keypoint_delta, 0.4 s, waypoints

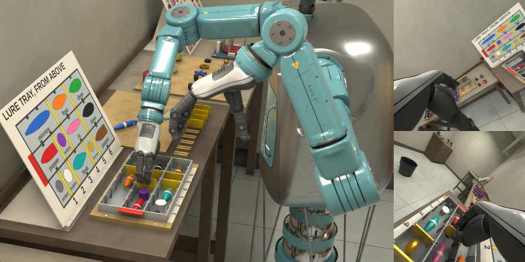R -82 846 1403, -4 99 -10, -19 -11 -98, 0, tips 15 40 124, 21 53 125, 4 53 125. L 50 511 1007, 0 100 0, 100 0 -1, 96, tips 15 12 123, 21 -106 124, 4 -106 125. Base. Camera 900, 2 45 89, 100 -5 0

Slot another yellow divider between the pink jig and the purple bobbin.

R500509500501501504499500496t500509497i499495498m500496498 B500500500
